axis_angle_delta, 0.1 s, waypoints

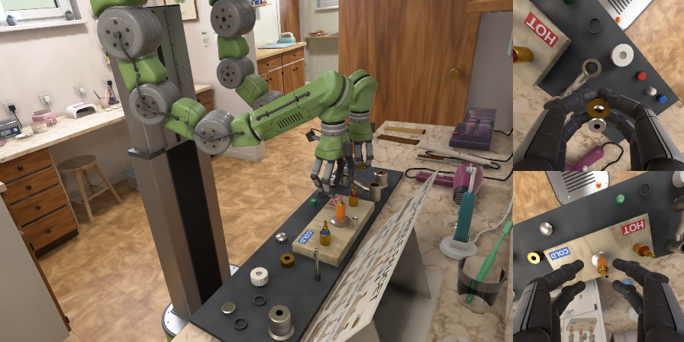R 507 -6 153, 0 1 -100, 31 95 1, 42, tips 18 -29 146, 18 29 147, -18 29 147, -18 -29 146. L 484 245 103, 0 1 -100, -67 75 1, 0, tips 20 6 144, 18 -9 145, -18 -14 146, -18 15 146. Base. Camera 816 -739 593, -54 72 -43, 82 56 -10

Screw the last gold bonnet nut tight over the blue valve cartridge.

right position: -2.1 -7.5 -1.0; rotation: -0.01 0.01 1.00 33.7; gripper: 4.1; thumb: 0.0 0.0 0.0; index: 0.0 0.0 0.0; middle: 0.0 0.0 0.0; ring: 0.0 0.0 0.0
left position: 2.6 -9.1 3.0; rotation: -0.01 0.00 1.00 36.9; gripper: 0.1; thumb: -0.1 -0.9 -0.4; index: 0.0 1.7 -0.8; middle: 0.0 1.8 -0.8; ring: 0.0 -2.0 -0.9
base: 0.1 0.0 0.0
